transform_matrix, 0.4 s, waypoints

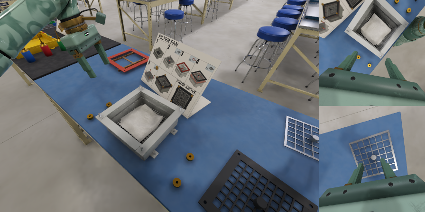R 466 -666 133, 19 -15 -97, -63 -78 0, 49. L 586 211 292, -7 -25 -97, -97 24 0, 81. Base. Head 0 46. Camera 148 0 551, 69 0 -72, 0 -100 0
right matrix: 0.756 -0.626 0.191 0.466 -0.609 -0.780 -0.148 -0.666 0.241 -0.004 -0.971 0.133; gripper: 0.049
left matrix: -0.235 -0.970 -0.067 0.586 -0.938 0.244 -0.247 0.211 0.256 0.004 -0.967 0.292; gripper: 0.081
base: 0.000 0.000 0.000
head: 0.001 0.804

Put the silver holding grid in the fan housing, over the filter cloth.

right matrix: 0.756 -0.625 0.192 0.467 -0.607 -0.780 -0.148 -0.669 0.242 -0.005 -0.970 0.026
left matrix: -0.235 -0.970 -0.067 0.586 -0.938 0.244 -0.247 0.211 0.255 0.005 -0.967 0.292
